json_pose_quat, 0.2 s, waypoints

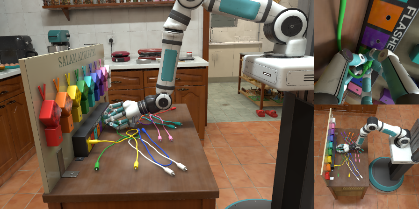R 738 -46 837, 94 -1 -33, 26 -59 76, 6, tips 0 -9 142, 10 -7 144, 8 13 142, -5 7 144, -7 -3 141. Base. Camera 515 908 1184, 1 -96 -28, -100 0 -4
{"arm": {"position": [0.738, -0.046, 0.837], "rotation": [0.264, 0.730, 0.365, 0.514], "gripper": 0.006, "thumb": [0.000, -0.009, 0.142], "index": [0.010, -0.007, 0.144], "middle": [0.008, 0.013, 0.142], "ring": [-0.005, 0.007, 0.144], "little": [-0.007, -0.003, 0.141]}, "base": [0.000, 0.000, 0.000]}

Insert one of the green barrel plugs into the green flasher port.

{"arm": {"position": [0.738, -0.046, 0.836], "gripper": 0.000, "thumb": [0.000, -0.014, 0.144], "index": [0.010, -0.004, 0.142], "middle": [0.007, 0.010, 0.142], "ring": [-0.006, 0.008, 0.142], "little": [-0.011, -0.004, 0.143]}}
